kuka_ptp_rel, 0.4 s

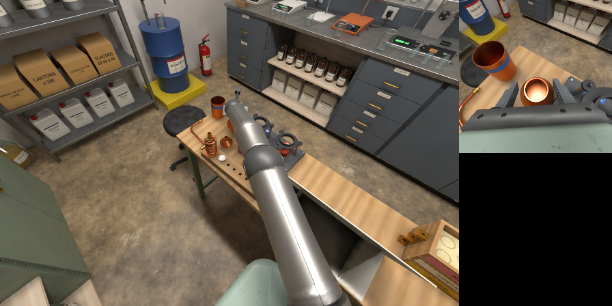R joints -62 75 -10 39 -16 25 35, 536 718 109, 54 45 -71, 64 -77 0, 70. Torso joints 542. Base. Head 46 53. Camera -15 203 765, 42 43 -80, 71 -70 0

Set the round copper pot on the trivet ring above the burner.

PTP_REL {A1 0.06, A2 2.06, A3 -0.23, A4 -0.42, A5 -0.08, A6 -1.76, A7 0.26}
